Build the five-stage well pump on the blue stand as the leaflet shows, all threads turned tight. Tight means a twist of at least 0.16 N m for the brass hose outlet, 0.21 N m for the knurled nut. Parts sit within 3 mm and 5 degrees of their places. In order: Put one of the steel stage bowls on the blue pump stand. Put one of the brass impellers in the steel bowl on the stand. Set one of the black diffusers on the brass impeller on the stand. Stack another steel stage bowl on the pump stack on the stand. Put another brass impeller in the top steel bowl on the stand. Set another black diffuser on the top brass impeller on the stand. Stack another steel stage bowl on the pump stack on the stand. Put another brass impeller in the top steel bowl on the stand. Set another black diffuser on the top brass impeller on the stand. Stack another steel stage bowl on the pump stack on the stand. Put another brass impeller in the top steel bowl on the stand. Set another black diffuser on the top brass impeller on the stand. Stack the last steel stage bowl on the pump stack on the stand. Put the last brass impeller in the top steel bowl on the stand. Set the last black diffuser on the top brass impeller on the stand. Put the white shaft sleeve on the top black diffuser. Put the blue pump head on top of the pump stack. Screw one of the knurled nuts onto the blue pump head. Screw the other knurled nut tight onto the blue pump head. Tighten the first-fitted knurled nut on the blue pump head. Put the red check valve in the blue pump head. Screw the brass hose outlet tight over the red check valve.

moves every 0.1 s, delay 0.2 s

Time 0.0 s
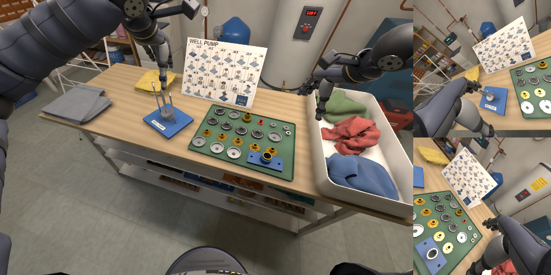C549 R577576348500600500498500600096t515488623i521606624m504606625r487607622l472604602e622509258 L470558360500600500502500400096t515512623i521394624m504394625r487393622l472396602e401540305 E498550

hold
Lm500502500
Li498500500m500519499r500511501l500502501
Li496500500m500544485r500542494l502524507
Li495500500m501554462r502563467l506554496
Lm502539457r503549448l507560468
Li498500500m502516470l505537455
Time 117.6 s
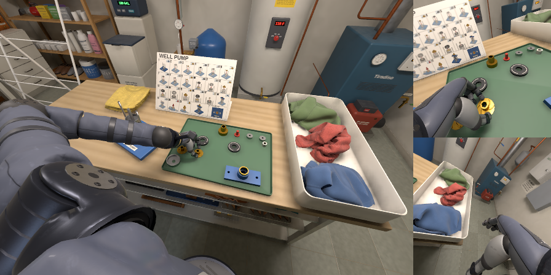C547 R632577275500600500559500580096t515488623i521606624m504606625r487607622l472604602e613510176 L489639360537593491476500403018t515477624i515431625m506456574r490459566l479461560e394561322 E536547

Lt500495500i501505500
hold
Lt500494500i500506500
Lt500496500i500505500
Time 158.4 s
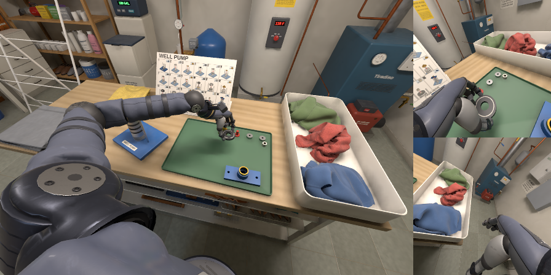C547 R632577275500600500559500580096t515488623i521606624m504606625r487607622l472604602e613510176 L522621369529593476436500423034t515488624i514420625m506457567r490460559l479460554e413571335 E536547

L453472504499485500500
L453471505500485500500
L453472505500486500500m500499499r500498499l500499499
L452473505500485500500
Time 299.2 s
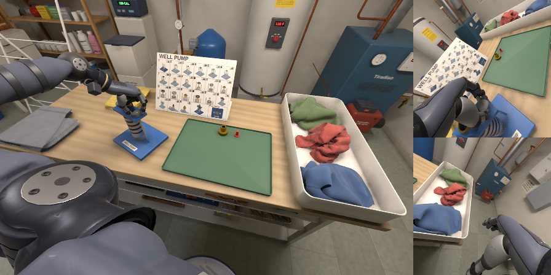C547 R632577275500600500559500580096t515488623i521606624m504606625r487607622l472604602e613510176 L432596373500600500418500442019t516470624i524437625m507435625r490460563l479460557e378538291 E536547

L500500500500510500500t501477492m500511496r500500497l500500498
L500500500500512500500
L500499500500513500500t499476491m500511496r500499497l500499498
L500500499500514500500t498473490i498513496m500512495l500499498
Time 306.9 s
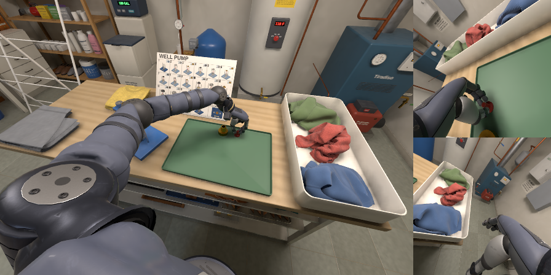C547 R632577275500600500559500580096t515488623i521606624m504606625r487607622l472604602e613510176 L536636388500600500401500488008t515465625i524440625m506443626r490460566l479461560e447576345 E536547

Lt500497499i500501500m500502499
Lt501491497i499501499m500504498r500500499l500500499
L500498499t501490497r500500497l500500497
L500488499t501492498i499502499l501500497
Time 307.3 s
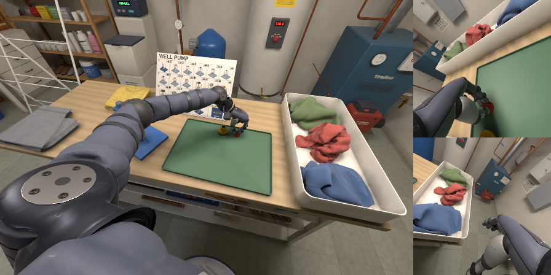C547 R632577275500600500559500580096t515488623i521606624m504606625r487607622l472604602e613510176 L536636388500600500401500488007t515466625i524444626m507444626r490460566l479461560e447576345 E536547

L499477500r500500497
L494467500500499500500m499504498r500500497l501499498
L488462499i500504498l500500498
L477461499500499500500r500500497l500500498
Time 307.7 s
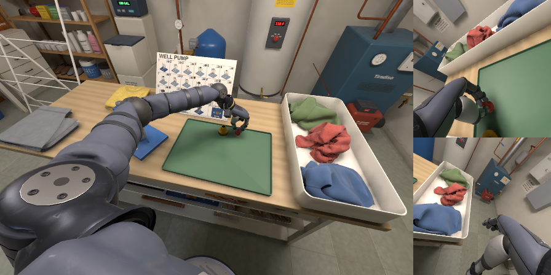C547 R632577275500600500559500580096t515488623i521606624m504606625r487607622l472604602e613510176 L536631387500600500401500488005t516464624i523443626m507445626r490460563l479461557e445575345 E536547

L467464498500499500500t500493498i499504499l500499498
L460467498500498499500m500504499r499499498e462482493
L456470497499498500500t500492498l500499498
L455471497499498500500t500491497i499505498m500504498r500499498
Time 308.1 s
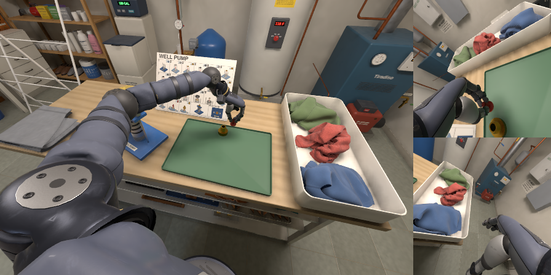C547 R632577275500600500559500580096t515488623i521606624m504606625r487607622l472604602e613510176 L527615387500600500401500486004t516463624i524443625m506445625r491460560l479460554e435568345 E536547

L456470497r500499498l500499498
L456470497500498500500r500499498
L455471497
L454471497499498501500
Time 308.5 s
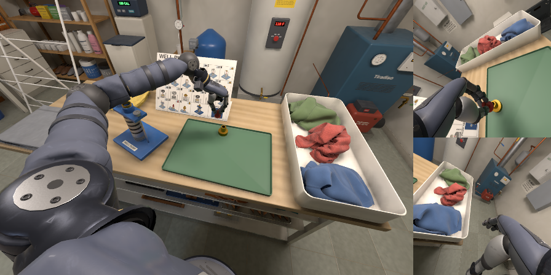C547 R632577275500600500559500580096t515488623i521606624m504606625r487607622l472604602e613510176 L508603386501600500401501484004t515463624i524443625m506446625r490459558l478459552e419561340 E536547

L454472497499498501500r500499499
L453475497499498500500
L452478497500498500500
L450481497500498500500
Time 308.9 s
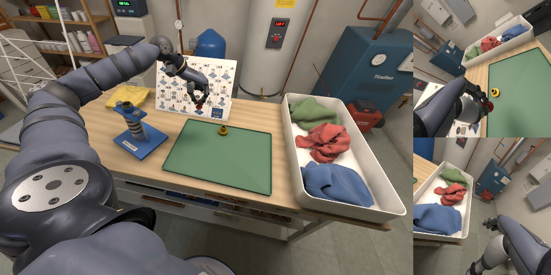C547 R632577275500600500559500580096t515488623i521606624m504606625r487607622l472604602e613510176 L491592385500600500402500481004t515463624i524443625m506446625r490458557l478458551e405556332 E536547

L449484497499498500500
L448488497499498501500
L448491497500498501500
L447494497500498500500
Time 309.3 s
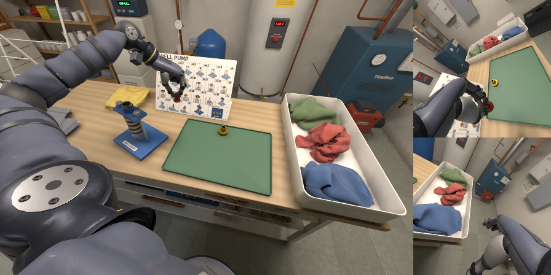C547 R632577275500600500559500580096t515488623i521606624m504606625r487607622l472604602e613510176 L467582384501600500403501477004t515463624i524443625m506446625r490457556l478458551e394551322 E536547

L447496497500497500500e483495476
L447498497
L450499497499498500500
L456500497499498500500
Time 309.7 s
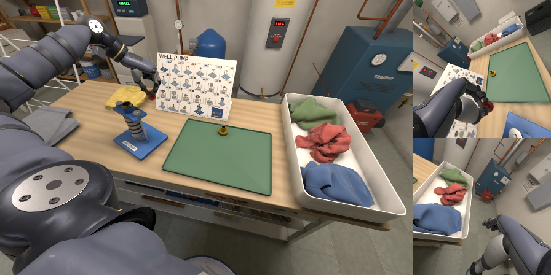C547 R632577275500600500559500580096t515488623i521606624m504606625r487607622l472604602e613510176 L444579382500600500403501474004t515463624i524443625m506446625r490457556l478458551e386548311 E536547

L464500497
L474503498500499501500
L484506499
L493505500
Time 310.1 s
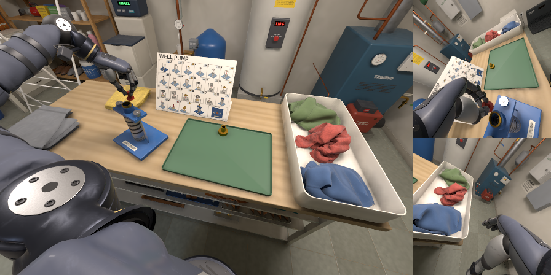C547 R632577275500600500559500580096t515488623i521606624m504606625r487607622l472604602e613510176 L425579381501600500404501472004t515463624i524443625m506446625r490457556l478458551e382546303 E536547

hold
L500500500
L500500500
hold
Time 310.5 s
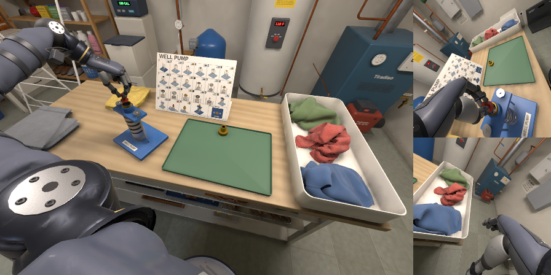C547 R632577275500600500559500580096t515488623i521606624m504606625r487607622l472604602e613510176 L421581381500600500404500471004t515463624i524443625m506446625r490457556l478458551e381546302 E536547

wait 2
L500501500
L500503500
L500505501
L500506501
L500506501
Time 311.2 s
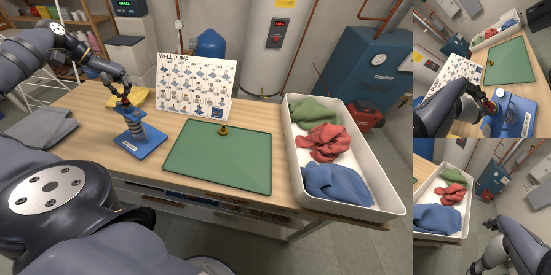C547 R632577275500600500559500580096t515488623i521606624m504606625r487607622l472604602e613510176 L421581381500600500404500471004t515463624i524443625m506446625r490457556l478458551e381546302 E536547

L500505500
L500505500
L500506499
L500506499
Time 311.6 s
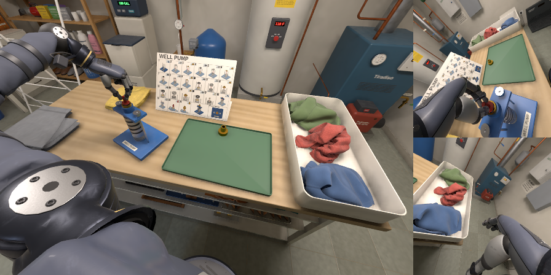C547 R632577275500600500559500580096t515488623i521606624m504606625r487607622l472604602e613510176 L421584382500600500404500471004t515463624i524443625m506446625r490457556l478458551e381546302 E536547

L499506500
L500505500
L500505500t499492498i499506498m500503499
L500506500
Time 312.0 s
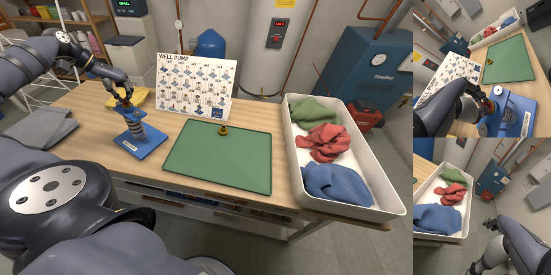C547 R632577275500600500559500580096t515488623i521606624m504606625r487607622l472604602e613510176 L421587382500600500404500471004t515463624i524443625m506446625r490457556l478458551e381546302 E536547

L499506500
hold
L500500500
hold
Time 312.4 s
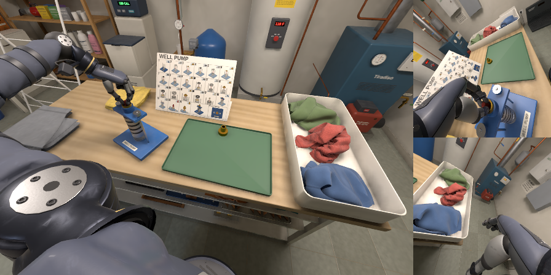C547 R632577275500600500559500580096t515488623i521606624m504606625r487607622l472604602e613510176 L421588382500600500404500471004t514463624i524444625m506445626r490457556l478458551e381546302 E536547

hold
hold
hold
Lt502491497
Lt501494498i499504499m500503499
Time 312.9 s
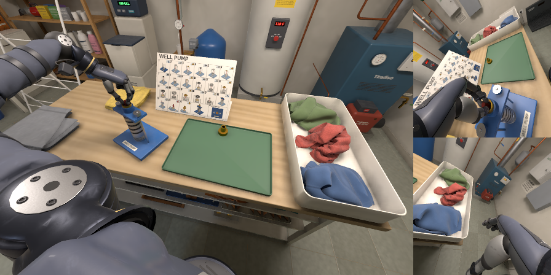C547 R632577275500600500559500580096t515488623i521606624m504606625r487607622l472604602e613510176 L421588382500600500404500471004t514463625i524444625m506445626r490457556l478458551e381546302 E536547

Lt500498500i500501500m500501500
Lt500501500i500499500m500499500
Lt500502500i500498500m500498500
L500500500t500503500i500497500m500497500
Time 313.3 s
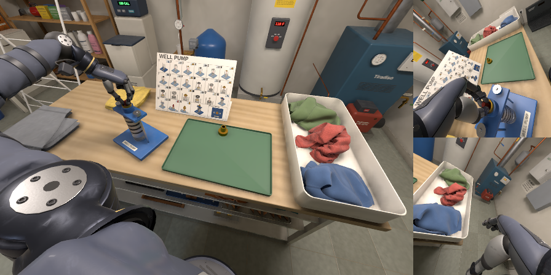C547 R632577275500600500559500580096t515488623i521606624m504606625r487607622l472604602e613510176 L421588382500600500404500471005t515464625i524443625m506445626r490457556l478458551e381546302 E536547

Lt500505500i500496500m500496500
Lt500513500i500489500m500486500r500500503l501502502
Lt500518500i499484500m500480500r500501504l500502505
Lt500519500i499482500m500483500r500502507l501502505
